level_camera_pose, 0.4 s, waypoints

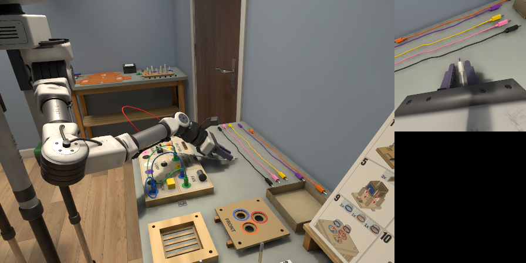R 100 460 772, 78 62 12, 15 0 -99, 23. Base. Camera 1285, -1 43 90, 100 3 0
R525615443578562512515500401023 B500500500

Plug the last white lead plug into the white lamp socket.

R525618443
